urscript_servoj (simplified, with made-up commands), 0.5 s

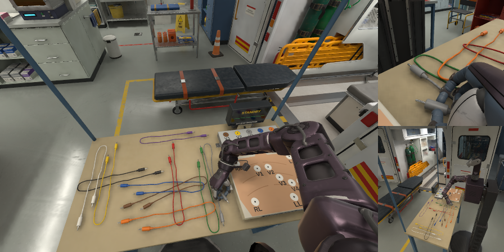R joints 69 36 -126 77 -44 65 94, 293 -170 850, -54 -22 -81, -38 93 0, 2, tips 15 28 90, 17 48 92, 5 37 55, -9 34 50, -18 33 45. Torso joints 790. Base. Head -7 49. Camera 128 -11 1508, 65 -8 -76, -12 -99 0
servoj([1.2106, 0.6336, -2.2059, 1.3459, -0.7677, 1.1282, 1.6424])
rq_move(249)
set_thumb([0.015, 0.028, 0.090])
set_index([0.017, 0.048, 0.092])
set_middle([0.005, 0.037, 0.055])
set_ring([-0.009, 0.034, 0.050])
set_little([-0.018, 0.033, 0.045])
set_torso([0.790])
set_base([0.000, 0.000, 0.0000])
set_head([-0.1186, 0.8613])

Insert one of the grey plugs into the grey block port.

servoj([1.1904, 0.6469, -2.1873, 1.4158, -0.8210, 1.0881, 1.7109])
rq_move(253)
set_thumb([0.015, 0.035, 0.088])
set_index([0.017, 0.041, 0.089])
set_middle([0.005, 0.037, 0.054])
set_ring([-0.009, 0.035, 0.047])
set_little([-0.018, 0.035, 0.043])
